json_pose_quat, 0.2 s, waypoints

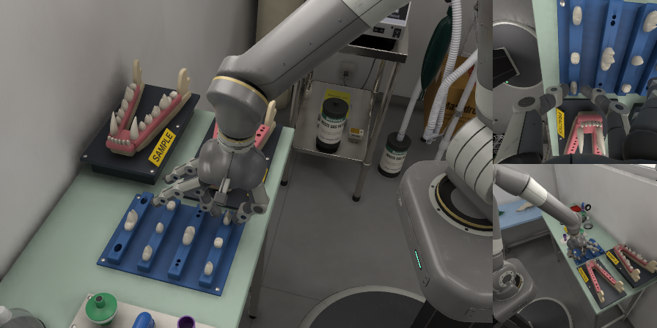R 479 -37 51, 6 -2 -100, 96 -26 6, 20, tips 0 -23 176, 30 124 157, 0 21 178, -30 125 157. Base. Camera 480 554 746, -4 -72 -70, -100 1 5
{"arm": {"position": [0.479, -0.037, 0.051], "rotation": [0.025, 0.793, 0.608, 0.017], "gripper": 0.020, "thumb": [0.000, -0.023, 0.176], "index": [0.030, 0.124, 0.157], "middle": [0.000, 0.021, 0.178], "ring": [-0.030, 0.125, 0.157]}, "base": [0.000, 0.000, 0.000]}

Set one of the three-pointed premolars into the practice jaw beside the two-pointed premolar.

{"arm": {"position": [0.478, -0.038, 0.049], "rotation": [0.027, 0.794, 0.607, 0.020]}}
